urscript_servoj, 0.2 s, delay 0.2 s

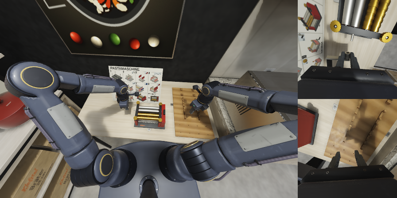R joints 69 20 60 121 -47 55 -2, 346 -332 1002, 0 0 -100, 35 -94 0, 46. L joints 4 37 20 111 -44 49 -44, 423 133 964, 0 0 -100, -100 3 0, 17. Torso joints 593. Base. Head -3 55. Camera 45 -5 1596, 57 -3 -82, -6 -100 0
servoj([1.2077, 0.3493, 1.0421, 2.1053, -0.8200, 0.9585, -0.0346]) # right
rq_move(148) # right
servoj([0.0617, 0.6412, 0.3567, 1.9358, -0.7755, 0.8492, -0.7655]) # left
rq_move(215) # left
set_torso([0.593])
set_base([0.000, 0.000, 0.0000])
set_head([-0.0596, 0.9586])

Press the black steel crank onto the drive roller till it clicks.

servoj([0.0040, 0.7100, 0.3525, 1.9454, -0.8305, 0.8163, -0.7577]) # left
rq_move(255) # left
set_base([0.000, 0.000, -0.0004])
set_head([-0.0580, 0.9581])
